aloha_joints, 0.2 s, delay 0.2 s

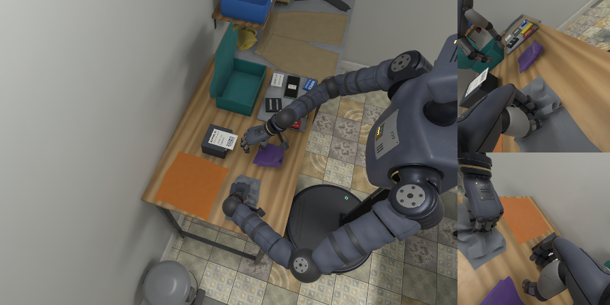R joints 34 22 -54 106 18 -78 38, 513 -31 118, 0 0 -100, 94 34 0, 37, tips 15 21 124, 21 73 125, 4 73 125, -12 74 122, -28 76 109. L joints 50 37 -74 71 101 -58 -77, 515 155 16, 0 -1 -100, 7 100 -1, 2, tips 15 -36 125, 21 -54 125, 4 -52 126, -13 -48 122, -28 -49 109. Torso joints 808. Base. Camera 462 558 1217, 12 -44 -89, -97 -24 -1
[0.877, 0.640, -1.288, 1.233, 1.770, -1.004, -1.348, 0.02, 0.015, -0.036, 0.125, 0.021, -0.054, 0.125, 0.004, -0.052, 0.126, -0.013, -0.048, 0.122, -0.028, -0.049, 0.109, 0.595, 0.377, -0.937, 1.847, 0.319, -1.359, 0.669, 0.39, 0.015, 0.021, 0.124, 0.021, 0.073, 0.125, 0.004, 0.073, 0.125, -0.012, 0.074, 0.122, -0.028, 0.076, 0.109, 0.808, 0.000, 0.000, 0.000]

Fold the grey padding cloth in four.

[0.873, 0.635, -1.289, 1.221, 1.772, -1.005, -1.356, 0.00, 0.020, -0.073, 0.107, 0.020, -0.036, 0.117, 0.005, -0.042, 0.121, -0.013, -0.047, 0.122, -0.028, -0.050, 0.109, 0.596, 0.376, -0.937, 1.844, 0.320, -1.359, 0.668, 0.39, 0.015, 0.021, 0.124, 0.020, 0.074, 0.125, 0.004, 0.073, 0.125, -0.012, 0.074, 0.122, -0.028, 0.076, 0.109, 0.808, 0.000, 0.000, 0.000]
